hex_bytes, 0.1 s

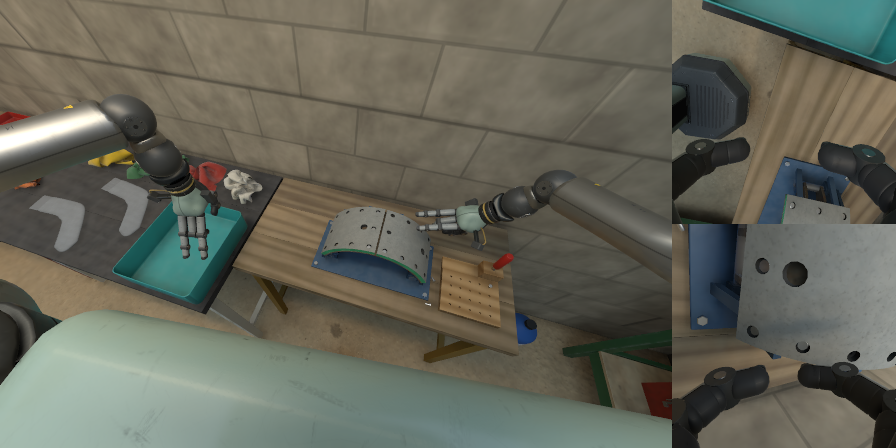R 330 658 414, -50 85 18, -86 -51 -3, 19, tips 0 -19 129, 23 102 130, 0 17 130, -23 102 130. L -341 555 373, 1 100 0, 7 0 100, 45, tips 0 33 129, 23 -103 129, 0 -31 131, -23 -102 130. Base. Head 10 56. Camera 1649, 0 83 56, 100 0 0

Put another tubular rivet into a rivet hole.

8A67117138B480D7DBD66800800800800800800800800800800800800800800800800800800A40800800800800800800800800800800800800800800800800800
